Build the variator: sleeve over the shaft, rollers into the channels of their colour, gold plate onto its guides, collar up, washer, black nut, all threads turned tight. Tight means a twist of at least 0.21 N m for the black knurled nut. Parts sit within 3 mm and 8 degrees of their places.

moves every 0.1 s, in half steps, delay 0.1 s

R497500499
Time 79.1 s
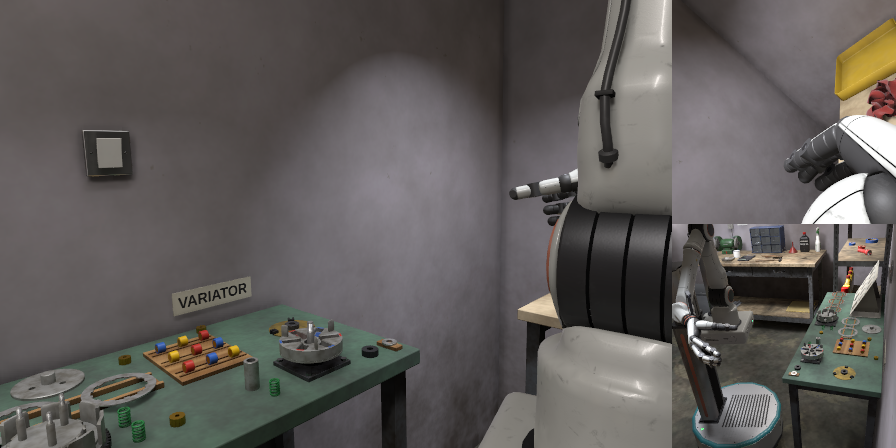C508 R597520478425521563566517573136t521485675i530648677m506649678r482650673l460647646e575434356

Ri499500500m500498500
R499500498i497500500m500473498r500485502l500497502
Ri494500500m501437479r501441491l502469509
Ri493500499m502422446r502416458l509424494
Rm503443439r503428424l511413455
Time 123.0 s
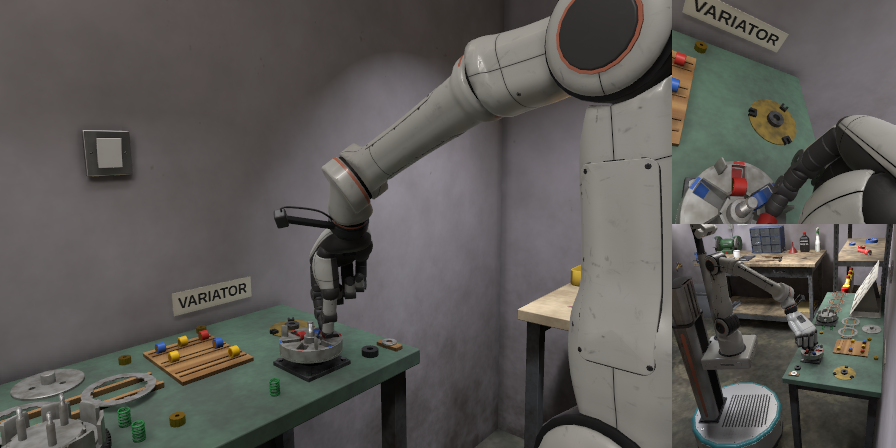C508 R499572461501600496477504597002t534551677i532586677m509562605r486556594l470554588e563478349

Rt503497499i500502500
Rt497496500i499502500
Rt494495501i499501501
Rt494496501
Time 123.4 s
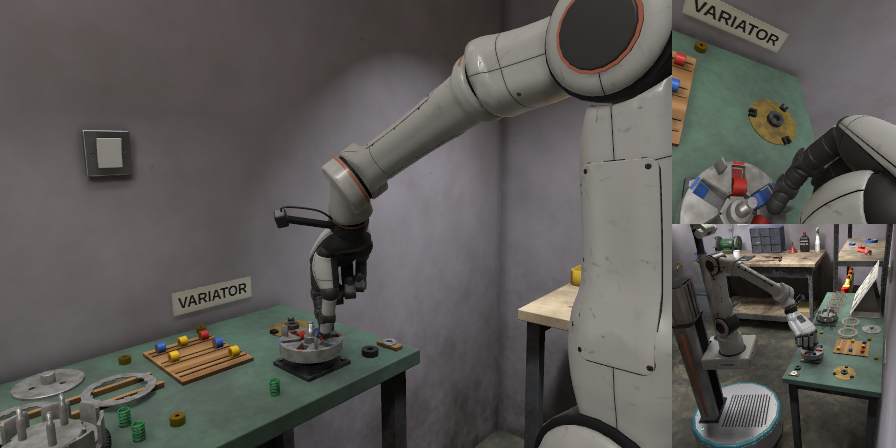C508 R499572461501600496477504597006t535548677i531588677m509562605r486556594l470554588e563478349

Ri500499500
Ri500499500
hold
hold
R497474499499506503500i500501500
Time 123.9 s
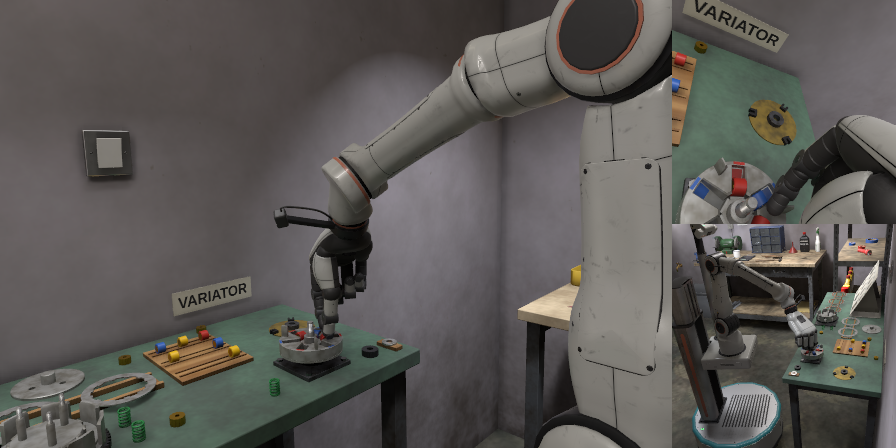C508 R499572461501600496477504597008t531545677i531587678m509562605r486556594l470554588e563478349

R487448499499510506500i500502500
R464436495498520508500
R441442490499532513500t499500500i499500500
R427454489501538516500
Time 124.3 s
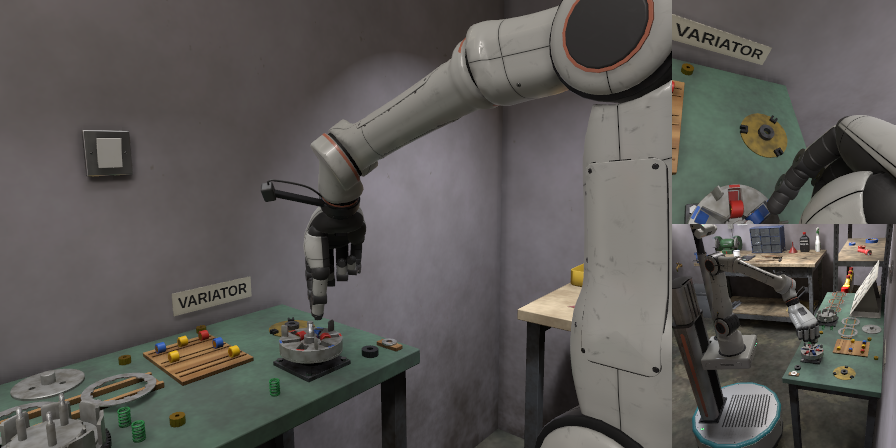C508 R491560460493600495493504600009t530545677i531589678m509562605r486556594l470554588e563478348

R422468492502542518500
R421484498502544518500
R420498501505544518500
R421514505507546519500
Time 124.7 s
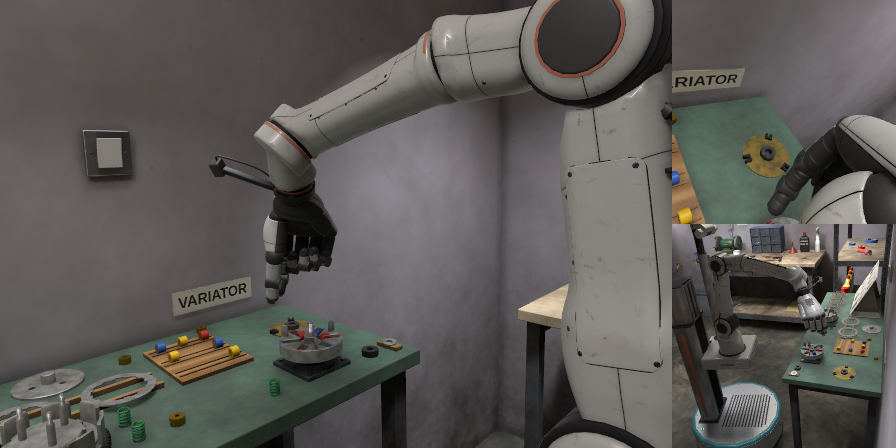C508 R473555459479598502525503597009t530545677i530588678m509562605r486556594l470554588e557478354

R424526510509546518500
R431540518509544518500
R437550523511544517500
R446560527511540514500
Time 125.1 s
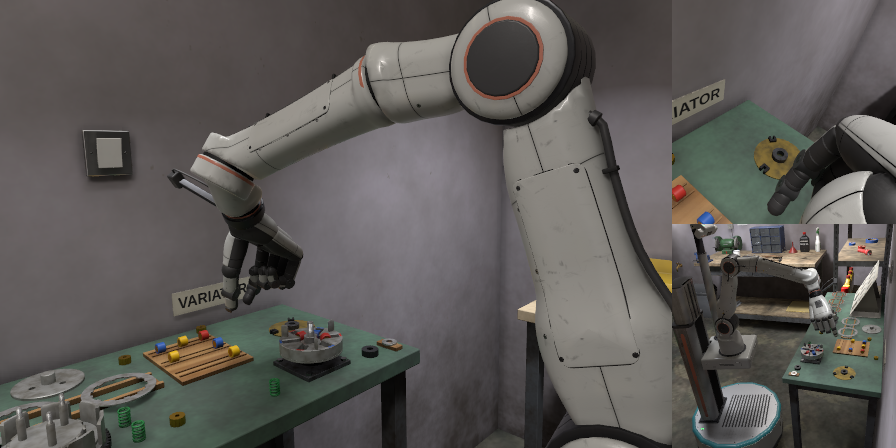C508 R457563464470594518557502582009t530545677i530588678m509562605r486556594l470554588e543482363

R453564527512534511500
R466556524508526509500
R478542518506516506500
R493522511
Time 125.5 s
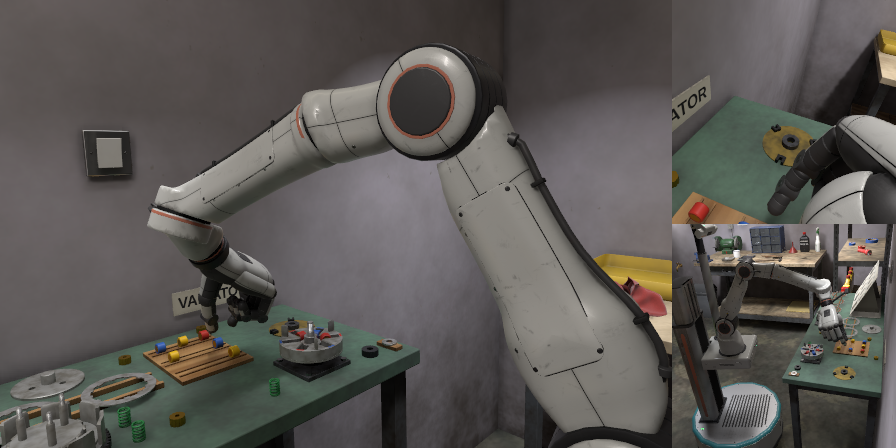C508 R449575470469590530572501569009t530545677i530588678m509562605r486556594l470554588e529489370

R499506503501502502500
hold
hold
R497508507
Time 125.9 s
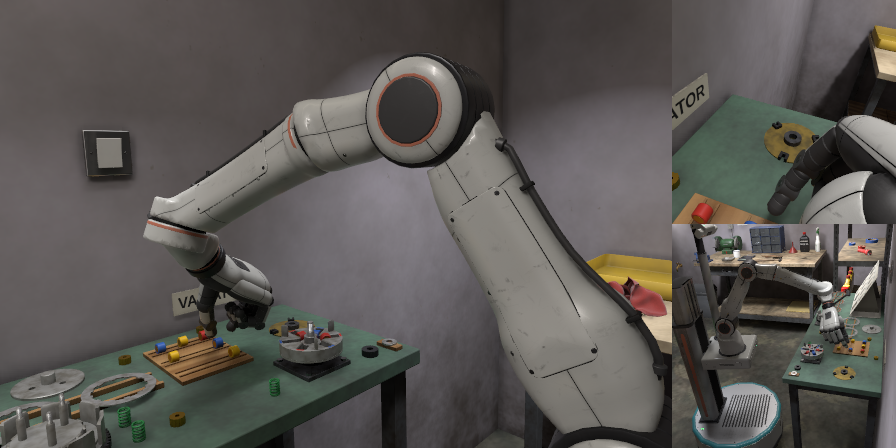C508 R448576470469590531573502568009t530545677i530588678m509562605r486556594l470554588e529489370

R491518513500498500500
R490524514
R493520511
R495514508501500502500
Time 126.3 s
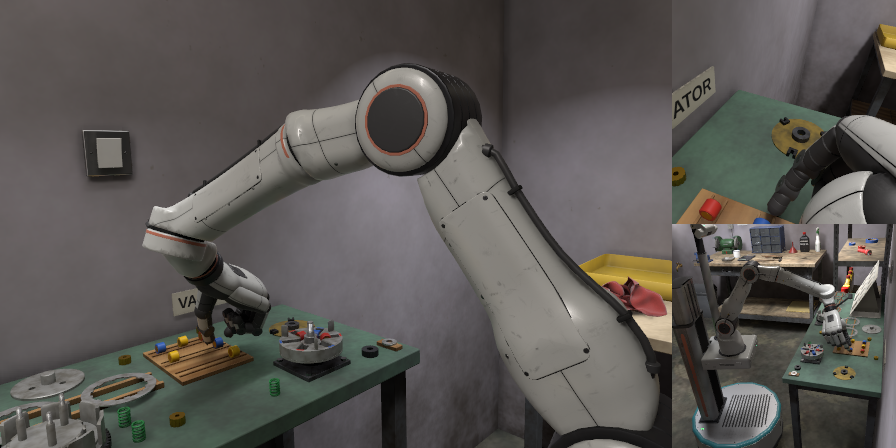C508 R446581473469590531573502569009t530545677i530588678m509562605r486556594l470554588e526492373

R496510505
R499504503
hold
hold
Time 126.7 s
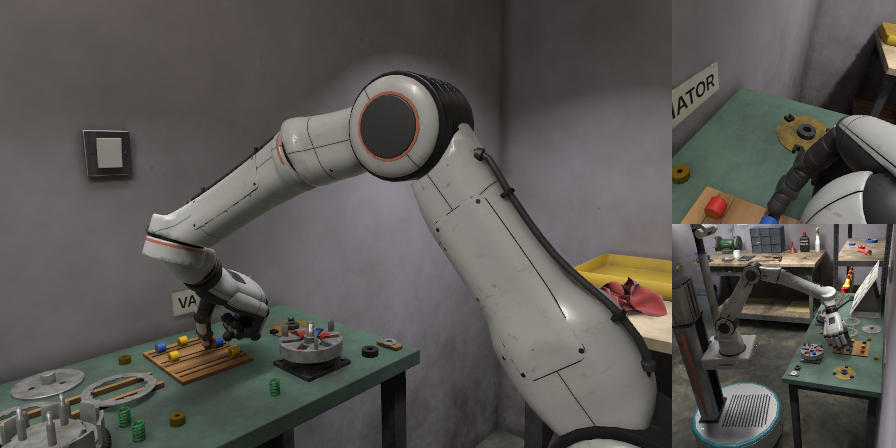C508 R445583474469590531572502569009t530545677i530588678m509562605r486556594l470554588e525492374

hold
Rt499504500i501495498
hold
Rt499504500i501495498
Rt500505500i500495499
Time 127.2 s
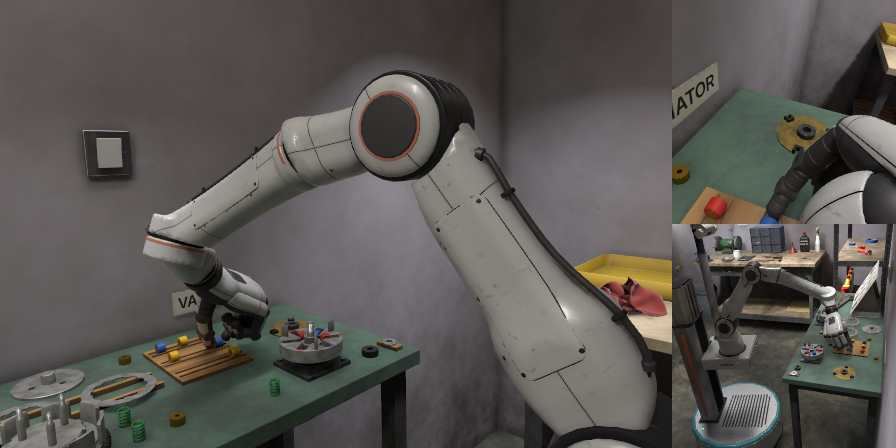C508 R445583474469590531572502569003t529549677i531584676m509562605r486556594l470554588e525492374

Rt500505500
Rt501506499i499495498
Rt502508498
Rt502509498
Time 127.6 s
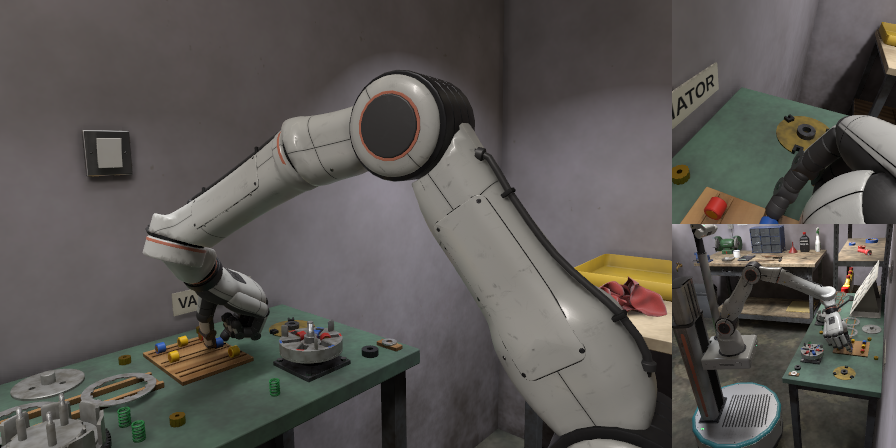C508 R445583474468590531572502569001t529550678i531582676m509562605r486556594l470554588e525492374

Rt502509498
Rt502509498
Rt502509498
hold
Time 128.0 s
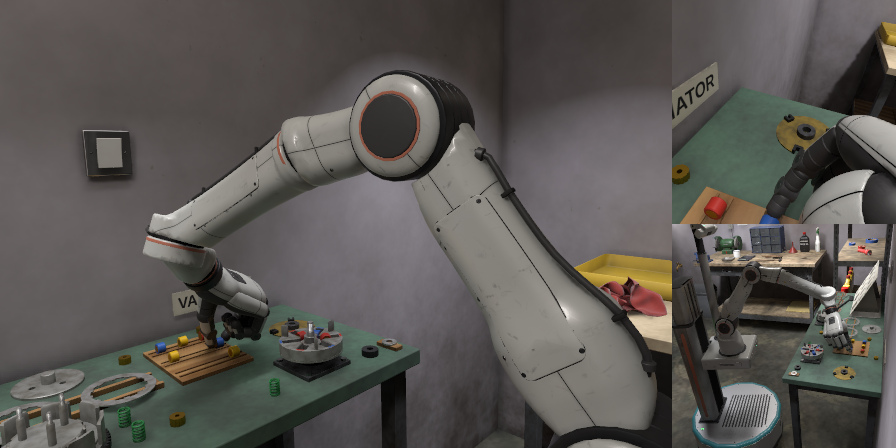C508 R445583474469590531572502569000t530552678i531584676m509562605r486556594l470554588e525492374

R502494499500498500500
R510474496499492498500
R520454494499486498500
R541444486496472498500
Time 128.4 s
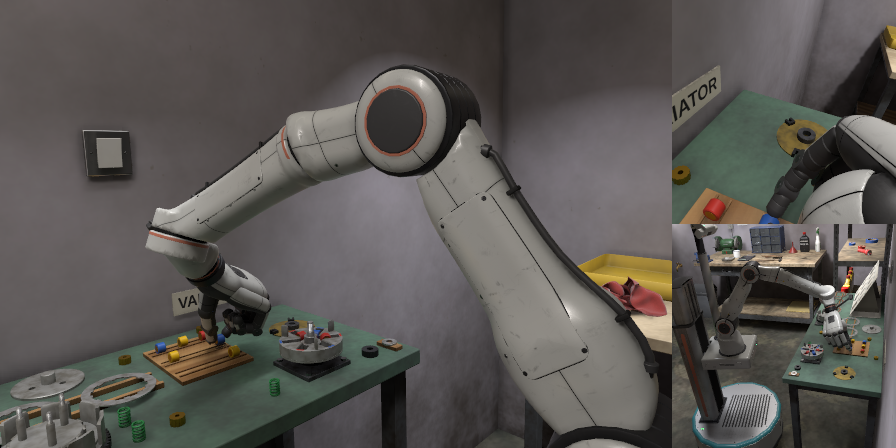C508 R447578473468590529568501573000t530552678i531584676m509562605r486556594l470554588e529489371

R558448480494458494500
R567454479495450492500
R564462478495448489500
R563468479495448489500
